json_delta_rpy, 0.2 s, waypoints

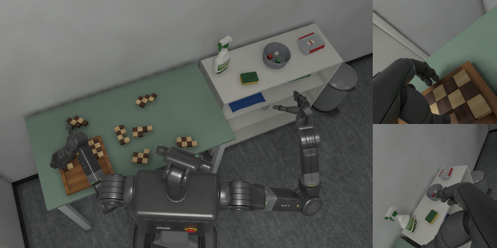R 400 -422 470, 67 60 -44, 63 -77 -9, 96, tips 15 -12 123, 21 106 124, 4 106 125, -13 107 122, -28 104 102. L 248 557 40, -1 1 -100, 44 -90 -2, 61, tips 15 -9 125, 24 -84 125, 6 -85 125, -10 -41 62, -22 -40 56. Base. Camera -327 -10 1661, 45 -1 -89, 4 -100 3

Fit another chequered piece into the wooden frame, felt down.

{"right": {"position": {"x": 0.8, "y": 0.0, "z": -0.2}, "rotation": {"roll": -0.7, "pitch": -0.1, "yaw": -0.1}, "thumb": {"thumb_x": -0.1, "thumb_y": 0.1, "thumb_z": 0.0}, "index": {"index_x": 0.0, "index_y": -0.1, "index_z": 0.1}, "middle": {"middle_x": -0.1, "middle_y": -0.1, "middle_z": 0.0}, "ring": {"ring_x": -0.1, "ring_y": -0.1, "ring_z": 0.0}, "little": {"little_x": 0.0, "little_y": -0.1, "little_z": 0.1}}, "left": {"position": {"x": 30.8, "y": -18.8, "z": 40.0}, "rotation": {"roll": 0.5, "pitch": 0.0, "yaw": 0.5}, "grip": 0.71, "thumb": {"thumb_x": 0.0, "thumb_y": 3.6, "thumb_z": 0.0}, "index": {"index_x": 0.0, "index_y": -4.2, "index_z": 0.0}, "middle": {"middle_x": 0.0, "middle_y": -4.2, "middle_z": 0.0}, "ring": {"ring_x": 0.0, "ring_y": 0.0, "ring_z": 2.0}, "little": {"little_x": -0.5, "little_y": -0.5, "little_z": 1.2}}, "base": {"forward": 0.1, "left": -0.4, "turn_left": 0.0}}
